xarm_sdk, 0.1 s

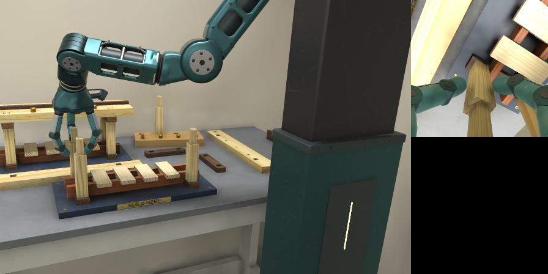R 289 432 115, -1 1 -100, -100 -1 1, 35, tips 0 -25 152, 22 13 153, -22 13 153. Base. Camera -656 543 425, 86 -42 -28, -42 -90 5
arm.set_servo_cartesian([289.4, 432.3, 114.5, 179.2, 0.4, -89.2])
arm.set_gripper_position(199)
arm.move_thumb(0.0, -25.5, 152.1)
arm.move_index(22.0, 12.7, 152.6)
arm.move_middle(-22.3, 12.9, 152.7)
base.move(0.0, 0.0, 0.0)

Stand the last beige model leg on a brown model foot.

arm.set_servo_cartesian([289.4, 432.4, 124.4, 179.2, 0.4, -89.2])
arm.set_gripper_position(197)
arm.move_thumb(0.0, -25.2, 152.1)
arm.move_index(21.1, 12.2, 152.5)
arm.move_middle(-22.3, 12.8, 153.0)
base.move(-0.1, 0.0, 0.0)
